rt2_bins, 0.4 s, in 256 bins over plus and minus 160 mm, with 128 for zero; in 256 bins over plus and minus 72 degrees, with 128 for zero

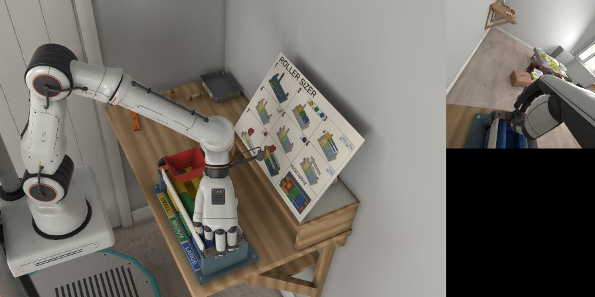R 452 -303 122, 1 0 -100, -37 -93 0, 26, tips 22 42 177, 34 88 178, 9 89 178, -15 61 80, -31 59 73. Base. Camera 135 -995 1232, 28 65 -71, 92 -39 2

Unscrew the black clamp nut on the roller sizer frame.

0 129 127 128 127 128 44 186 128 125 127 129 134 128 128 132 128 128 125 137 128 126 135 128 128 128
